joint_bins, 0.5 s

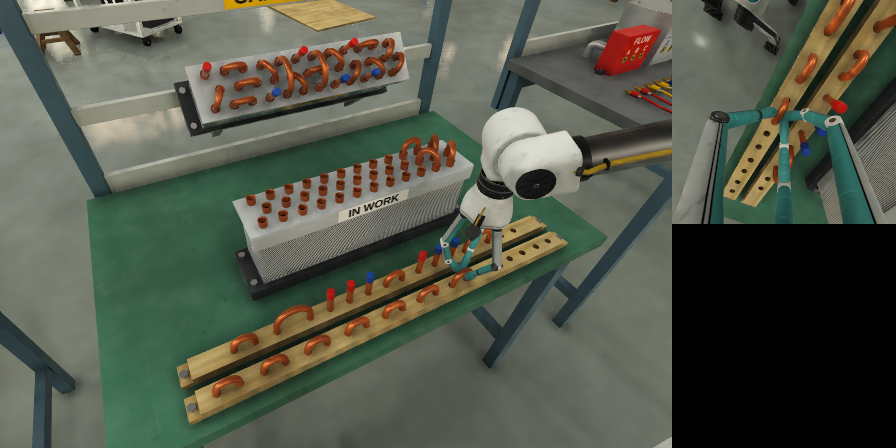R joints 41 69 -80 124 54 -71 60, 384 -319 33, 0 0 -100, 100 -1 0, 9, tips 0 -19 199, 5 4 200, -6 4 200. Torso joints 443. Base. Camera 85 134 620, 62 -34 -70, -46 -89 2

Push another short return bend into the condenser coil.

159 138 144 149 165 98 106 0 128 128 128 128 128 128 128 128 128 128 128 128 128
